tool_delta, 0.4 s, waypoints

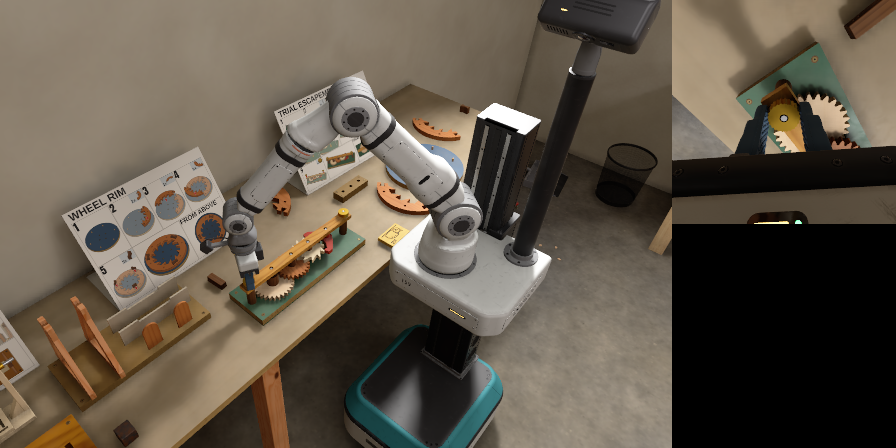R -227 1028 913, 0 100 0, -33 0 94, 31. Base. Camera 1113, 0 67 74, 100 0 0

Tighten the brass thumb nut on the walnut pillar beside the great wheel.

R500501500500500417515 B500500500
